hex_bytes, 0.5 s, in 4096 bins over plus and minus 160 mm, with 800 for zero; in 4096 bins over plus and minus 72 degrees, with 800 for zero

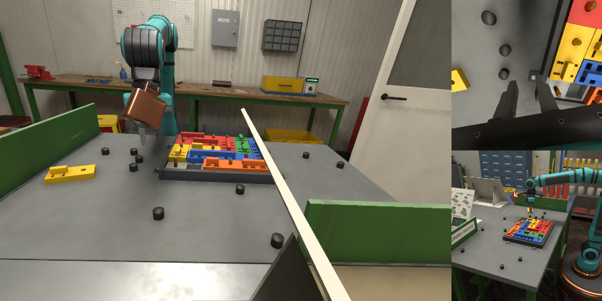R -189 215 544, 1 100 0, 90 -1 43, 29. Camera 303, 3 39 92, 100 -7 0

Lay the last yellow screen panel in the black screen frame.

8F43EC8017FB80239FBC2
